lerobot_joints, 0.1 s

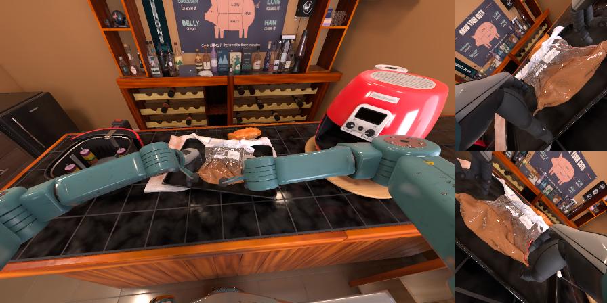R joints 79 32 -96 123 31 -94 102, 445 -107 185, 10 -1 -99, 98 -18 10, 27, tips 15 18 124, 15 76 125, 6 43 74. L joints 64 35 -75 112 32 -72 58, 494 78 186, 10 -3 -99, -94 32 -10, 66, tips 15 8 124, 15 -102 125, 7 -43 74. Torso joints 426. Base. Head -6 43. Camera 116 -8 629, 73 -7 -68, -10 -100 0
{"right_j1.pos": 79.1, "right_j2.pos": 32.5, "right_j3.pos": -95.9, "right_j4.pos": 122.5, "right_j5.pos": 30.9, "right_j6.pos": -94.1, "right_j7.pos": 101.9, "right_grip.pos": 28, "right_thumb_x.pos": 15.1, "right_thumb_y.pos": 17.8, "right_thumb_z.pos": 124.4, "right_index_x.pos": 15.3, "right_index_y.pos": 75.7, "right_index_z.pos": 125.4, "right_middle_x.pos": 6.4, "right_middle_y.pos": 43.3, "right_middle_z.pos": 74.1, "left_j1.pos": 64.5, "left_j2.pos": 34.6, "left_j3.pos": -74.9, "left_j4.pos": 111.9, "left_j5.pos": 32.2, "left_j6.pos": -72.1, "left_j7.pos": 58.0, "left_grip.pos": 68, "left_thumb_x.pos": 14.9, "left_thumb_y.pos": 8.4, "left_thumb_z.pos": 124.2, "left_index_x.pos": 15.4, "left_index_y.pos": -101.5, "left_index_z.pos": 125.1, "left_middle_x.pos": 6.6, "left_middle_y.pos": -43.1, "left_middle_z.pos": 73.6, "t1.pos": 426.4, "forward.pos": 0.0, "left.pos": 0.0, "turn_left.pos": 0.0, "pan.pos": -5.6, "tilt.pos": 43.0}

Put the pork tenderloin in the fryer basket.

{"right_j1.pos": 79.4, "right_j2.pos": 32.5, "right_j3.pos": -95.5, "right_j4.pos": 122.8, "right_j5.pos": 31.4, "right_j6.pos": -94.5, "right_j7.pos": 101.7, "right_grip.pos": 27, "right_thumb_x.pos": 15.0, "right_thumb_y.pos": 18.2, "right_thumb_z.pos": 124.5, "right_index_x.pos": 15.4, "right_index_y.pos": 75.2, "right_index_z.pos": 125.5, "right_middle_x.pos": 6.4, "right_middle_y.pos": 43.7, "right_middle_z.pos": 73.9, "left_j1.pos": 64.8, "left_j2.pos": 34.7, "left_j3.pos": -74.6, "left_j4.pos": 112.2, "left_j5.pos": 32.7, "left_j6.pos": -72.6, "left_j7.pos": 57.9, "left_grip.pos": 67, "left_thumb_x.pos": 15.0, "left_thumb_y.pos": 8.3, "left_thumb_z.pos": 124.4, "left_index_x.pos": 15.3, "left_index_y.pos": -101.9, "left_index_z.pos": 124.7, "left_middle_x.pos": 6.6, "left_middle_y.pos": -43.1, "left_middle_z.pos": 73.8, "t1.pos": 426.5, "forward.pos": 0.2, "left.pos": 0.0, "turn_left.pos": 0.0, "pan.pos": -5.5, "tilt.pos": 43.0}
